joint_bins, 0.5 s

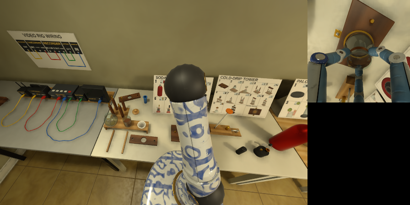R joints -41 31 -53 134 47 34 -43, 385 -30 915, 1 0 -100, 100 -9 1, 42, tips 0 -28 146, 27 15 146, -25 15 146. Torso joints 582. Base. Camera 16 158 1601, 63 6 -77, 10 -100 0

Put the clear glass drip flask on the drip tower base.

129 128 129 128 128 127 128 86 128 112 134 147 138 136 108 140 137 128 128 128 128
